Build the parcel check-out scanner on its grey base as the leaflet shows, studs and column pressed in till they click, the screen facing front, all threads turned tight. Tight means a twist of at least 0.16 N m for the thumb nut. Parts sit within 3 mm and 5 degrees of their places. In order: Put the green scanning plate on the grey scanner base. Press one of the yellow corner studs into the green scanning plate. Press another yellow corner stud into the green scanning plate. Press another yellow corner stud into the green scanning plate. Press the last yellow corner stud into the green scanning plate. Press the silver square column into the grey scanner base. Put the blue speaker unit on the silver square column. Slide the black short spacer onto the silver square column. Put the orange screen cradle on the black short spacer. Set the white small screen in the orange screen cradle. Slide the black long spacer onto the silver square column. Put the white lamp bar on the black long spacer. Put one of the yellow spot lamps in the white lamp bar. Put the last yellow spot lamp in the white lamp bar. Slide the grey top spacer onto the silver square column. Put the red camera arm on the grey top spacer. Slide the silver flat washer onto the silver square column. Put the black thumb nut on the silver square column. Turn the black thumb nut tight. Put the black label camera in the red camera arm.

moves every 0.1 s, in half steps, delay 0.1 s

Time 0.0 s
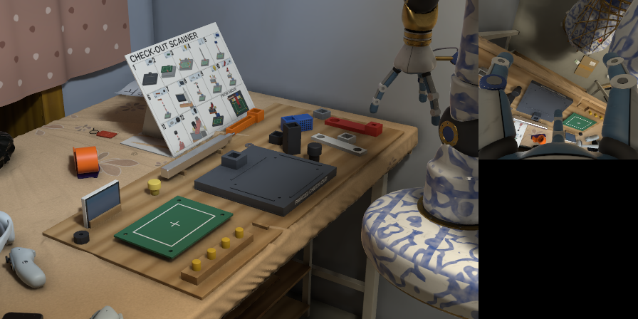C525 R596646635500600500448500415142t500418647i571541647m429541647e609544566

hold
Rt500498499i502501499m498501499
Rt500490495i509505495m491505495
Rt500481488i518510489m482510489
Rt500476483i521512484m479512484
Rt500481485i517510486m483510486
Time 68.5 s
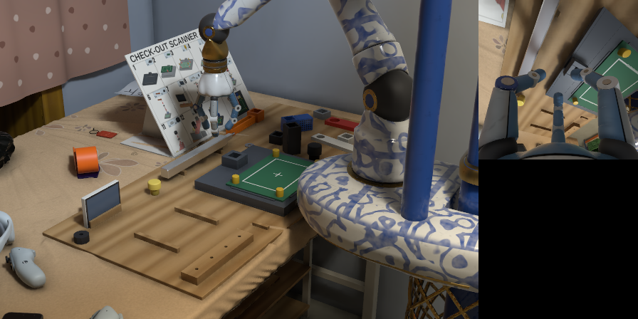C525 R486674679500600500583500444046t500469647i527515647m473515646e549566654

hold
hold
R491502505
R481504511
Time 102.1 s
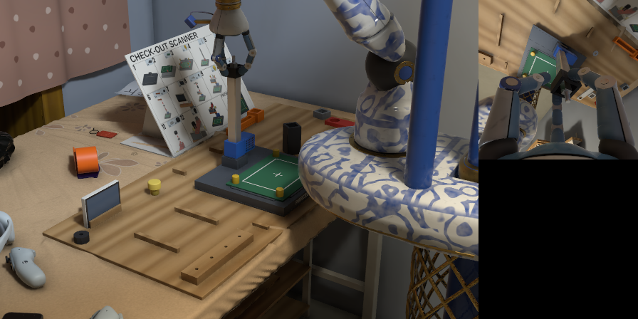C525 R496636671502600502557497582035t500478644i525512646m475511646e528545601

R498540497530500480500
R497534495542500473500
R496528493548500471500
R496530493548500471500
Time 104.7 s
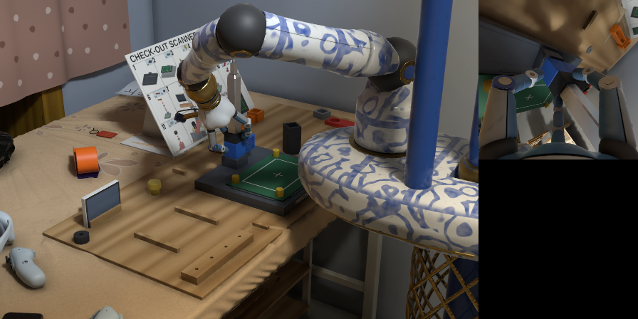C525 R497680671532583546548444567053t500466647i530517647m470517647e503586578

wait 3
Re501486509
R503500501e503458533
Re507440551
R501500502e510438559
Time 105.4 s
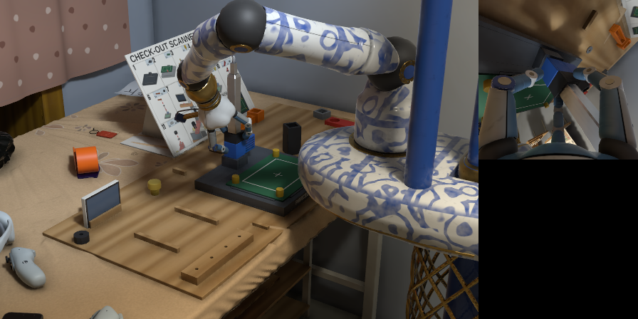C525 R497680671532582546548443567054t500465647i531518647m470518646e504582580

Re511444561
R500500500e512450563
Re513456565
R501500502e514460566
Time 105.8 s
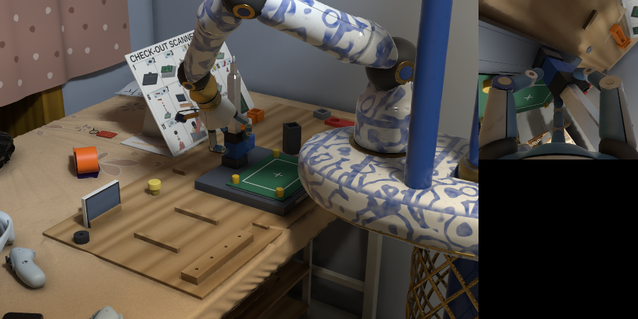C525 R497680671532583546547444568054t500465647i531518647m470518646e506571593

Re515466568
R503500501499502498500e517470571
Re516478558
R498500501500500500500
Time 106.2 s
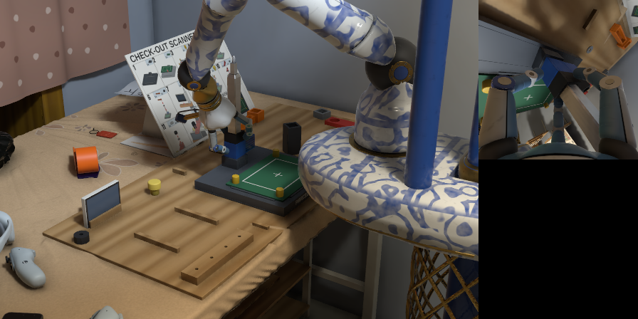C525 R497680671533582546547443567054t500465647i531518647m470518646e510563607

R498500501
hold
hold
R501496497
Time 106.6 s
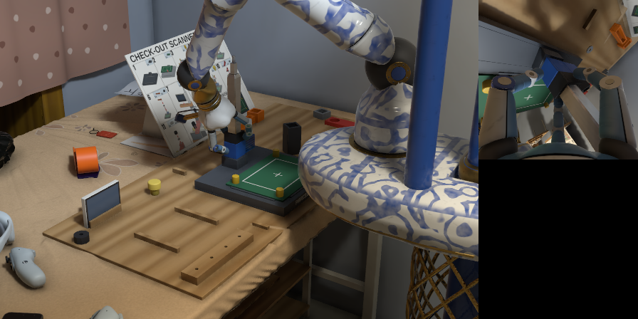C525 R496680671532582546547443567054t500465647i531518647m470518646e511562610

R499490494
R493480488
R487468482
R482454473497498499500
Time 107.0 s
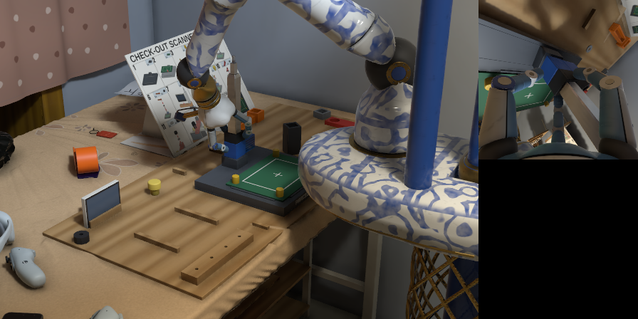C525 R496678670532582546547443567054t500465647i531518647m470518646e512561609

R479440468496494498500t500503500i497498500m502499500
R471424463492488495500t500505500i495497500m504497500
R465408460488480491500t500505500
R458398469484472489500t500501500i499499500m501499500
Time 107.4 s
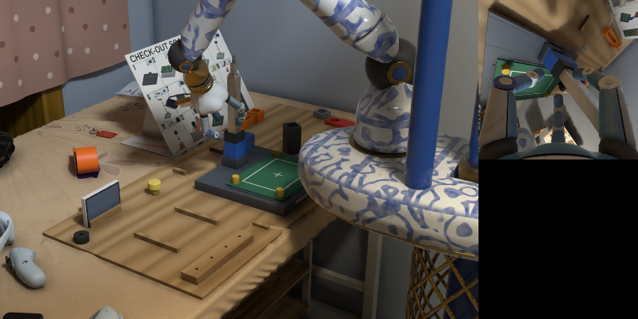C525 R491666663531583545543445571049t500468647i528517647m471517646e518553607

R456396489481468488500t500504499i495497498m505497499
R457410525478464487500t500501500i499499500m502499500
R465434563477460485500t500503499i497498499m503499499
R479466598476456486500t500499501i501501501m500500501
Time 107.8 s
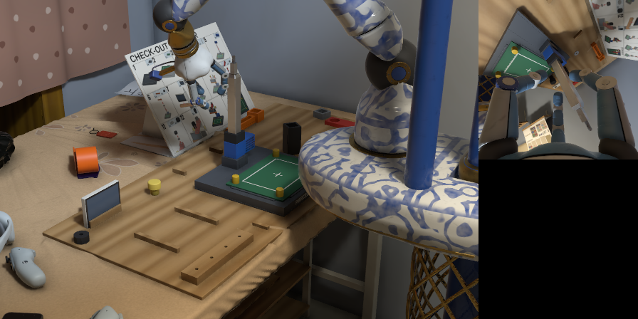C525 R482645661527587541521453586040t500472646i524514646m475514646e527545610

R493498618477456488500t500499500
R506522624478454490500
R514538622478452490500
R521546622479450492500e502532594
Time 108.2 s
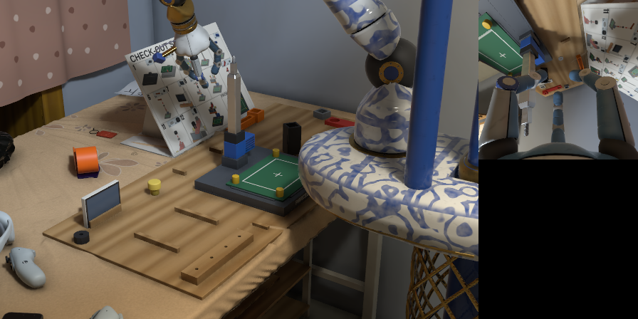C525 R480643683523591533489468594042t500471646i525515647m475514647e527548625

R525552620480450493500e509538597
R530558617483450494500
R532562613483452494500
R533564611484454496500
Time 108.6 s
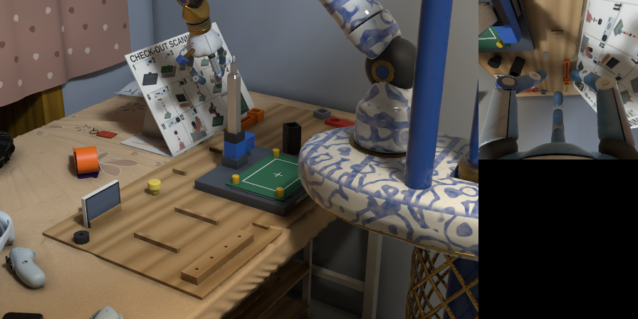C525 R485653708518595526454484588042t500471646i525515647m475514647e528556644

R536566609485454498500
R540570607485456498500
R540574604487460498500
R540580595490466499500
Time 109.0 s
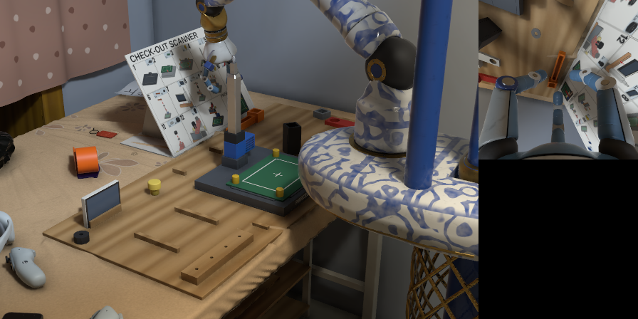C525 R492666730513597519428496569042t500471646i525515647m475514647e533571663

R536582581494474501500
R528574560497484502500
R518560538498492501500
R508540518
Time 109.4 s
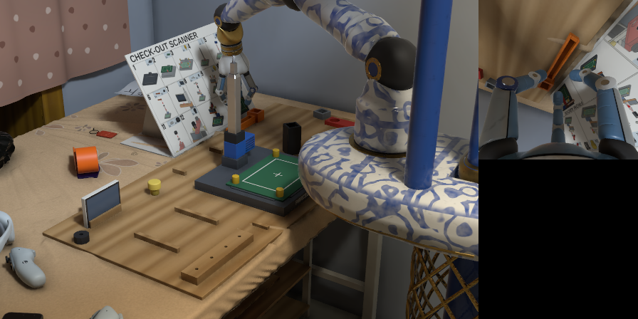C525 R500682747510598515416500555042t500471646i525515647m475514647e538590676

R502522508
hold
hold
hold
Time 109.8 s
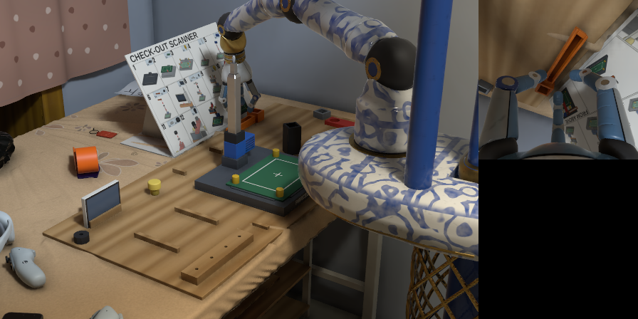C525 R501688750509598515416500554042t500471646i525515647m475514647e538596678

hold
hold
R500506500
R500514500
R497528499
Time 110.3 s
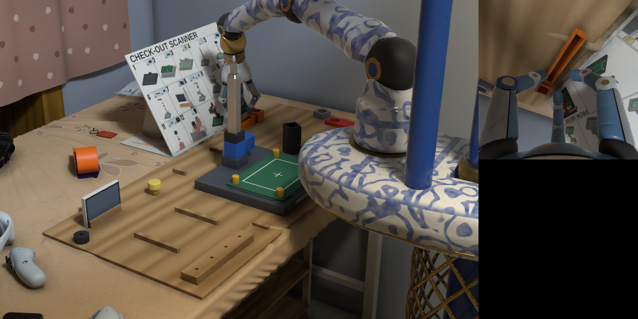C525 R501688750509598515416500554042t500471646i525515647m475514647e538596678

R497540499
R499546498
R500542500t500502501i497498500m503498500
R500530500t500508501i493495500m508495500
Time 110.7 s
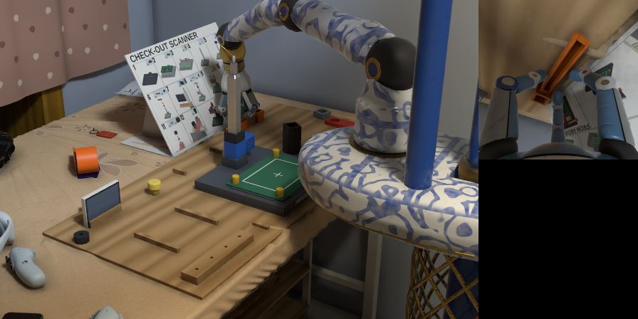C525 R501696750509598515416500554042t500471646i525515647m475514647e537602678

R500518500t500511500i491494500m505497500
Rt500506500i495497500m506497500
R500502500t500503499i498499499m503498499
Rt500510495i489493494m513492493
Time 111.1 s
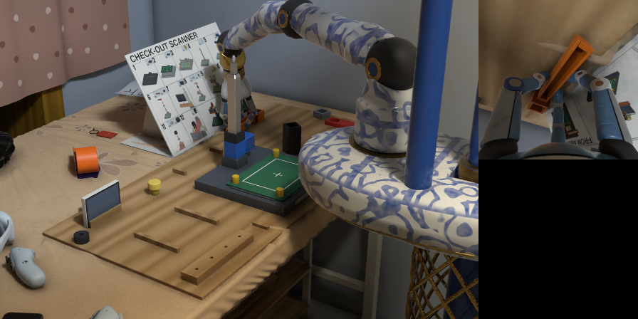C525 R501700750509598515416500554030t500477648i519511647m480512648e537606679

Rt500518491i480488488m520487487
Rt500522489i477485485m524484485
Rt500522489i480485486m520485486
Rt500523488i488486490m513485490
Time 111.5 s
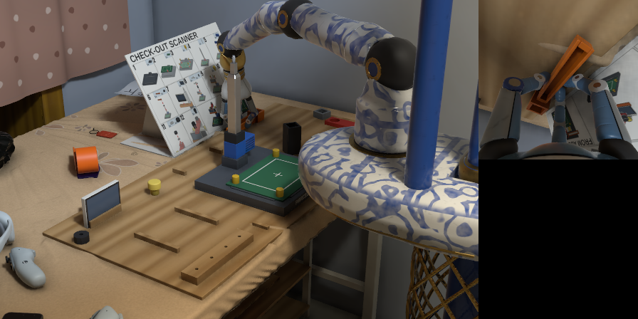C525 R501700750509598515416500554016t500478647i508510642m492510643e537606679

Rt500522489i491486492m510485491
Rm509485492
R500496500i492485492m508485492
R499488498
R499466494t500521489i493484493m507484492
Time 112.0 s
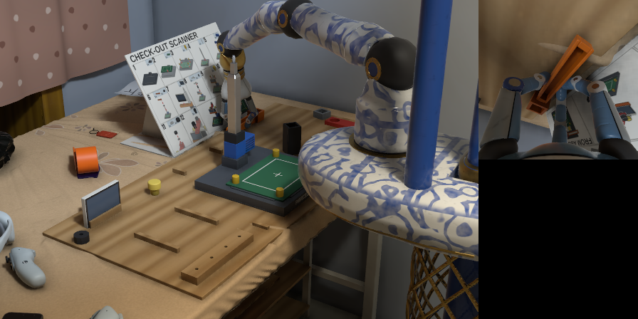C525 R501700750509598515416500554015t500478647i507510642m494510642e537606679

R497442488
R493416472i495484493m506484492
R487400454
R481396437499502498500i496484494m505484493
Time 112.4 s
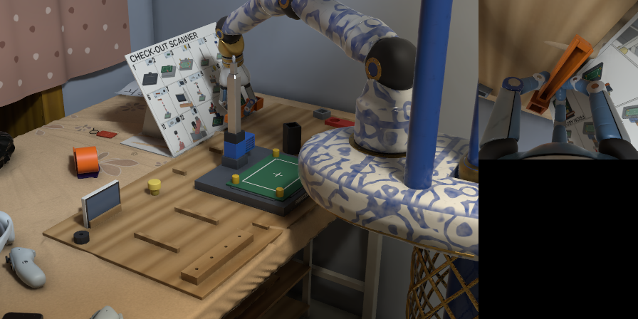C525 R499687746509598516416499554014t500477647i507509642m493509642e537594677

R479400424
R475404415496502498500t500523488i495484493
R476406408e505414446
R475412403496502498500e509422444
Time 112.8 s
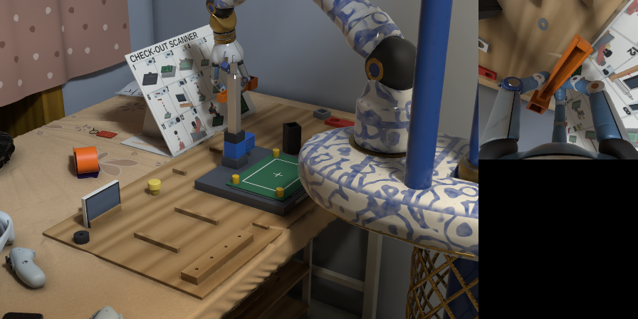C525 R494666730510598515416500554014t500477647i507509642m493509642e536571667

R477416402t500524488i496484493m505483493
R478416399498502497500
R479418398497502495500
R479420398t500525487i497483493m504483493
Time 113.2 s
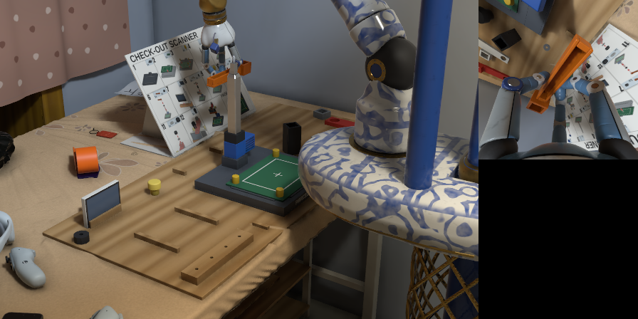C525 R490648709511598515417501555014t500477647i507509642m493509642e538555653

R480418396
R485418395496502498500i498483494m503482493
R487418396t500523489i487488489m513488489
R490420397
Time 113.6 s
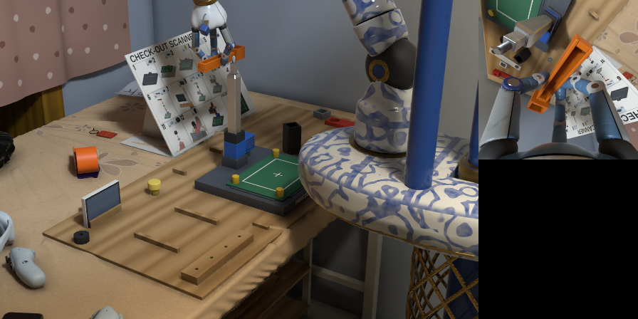C525 R486631688513598514417503556014t500477647i507509642m493509642e542544640

R494426396496502498500
R501442400
R507460410i489487491m512487490
R509490432
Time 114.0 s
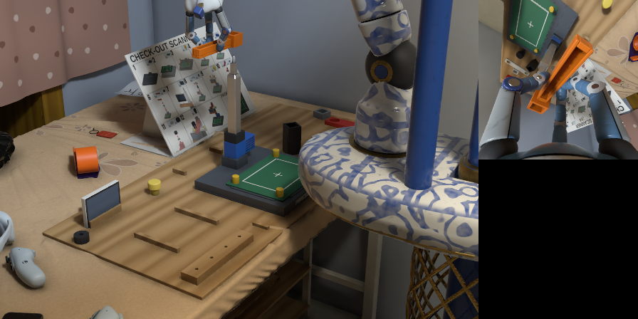C525 R485618667513598513417504556014t500478646i506510642m494510642e547537628

R507512456
R502518480
R500512493499500498500
Rt500521490i489488491m511487491
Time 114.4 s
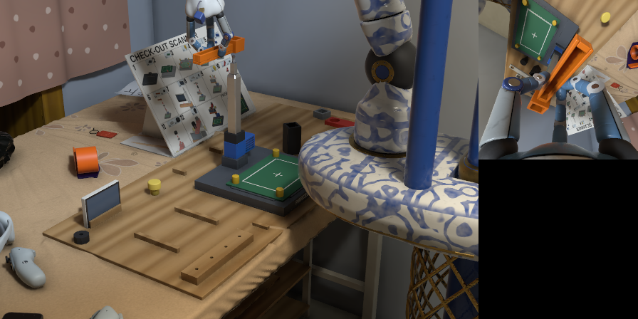C525 R486620659514598512417505556014t500478646i506510642m494510642e550534623

hold
hold
hold
R500500500
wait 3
R500504500
